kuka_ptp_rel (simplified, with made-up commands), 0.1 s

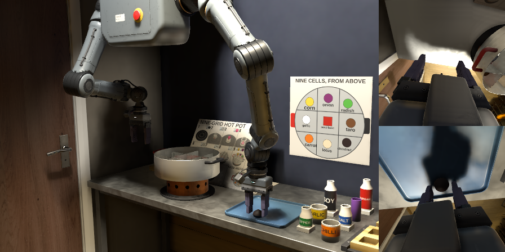R joints -30 48 -29 87 -22 -32 62, 111 -394 30, 0 0 -100, 5 -100 0, 48. L joints -36 -1 17 121 -66 -80 51, 184 265 197, 0 0 -100, -1 -100 0, 80. Torso joints 770. Base. Camera -1079 -1147 540, 74 66 -15, 66 -75 -3

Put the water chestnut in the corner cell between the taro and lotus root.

R: GRIP(30.2)
